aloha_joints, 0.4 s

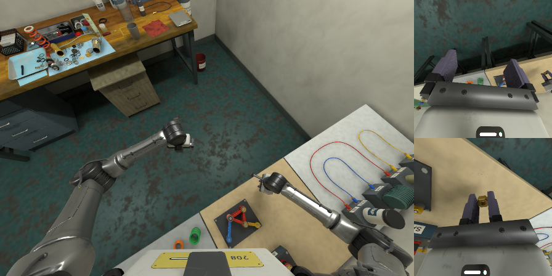R joints -5 52 -45 107 32 -66 -24, 254 -322 81, 0 0 -100, 94 -35 0, 20. L joints 40 31 -63 108 49 -98 64, 432 121 266, 0 0 -100, 0 -100 0, 94. Torso joints 664. Base. Camera 216 -1 927, 37 0 -93, -1 -100 0
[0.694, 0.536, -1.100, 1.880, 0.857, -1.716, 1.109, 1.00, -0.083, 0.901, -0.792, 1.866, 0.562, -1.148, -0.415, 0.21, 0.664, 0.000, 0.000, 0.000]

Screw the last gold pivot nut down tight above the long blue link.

[0.694, 0.536, -1.100, 1.881, 0.857, -1.716, 1.109, 1.00, 0.000, 0.902, -1.115, 2.037, 0.379, -1.210, -0.972, 0.13, 0.664, 0.000, 0.000, 0.000]
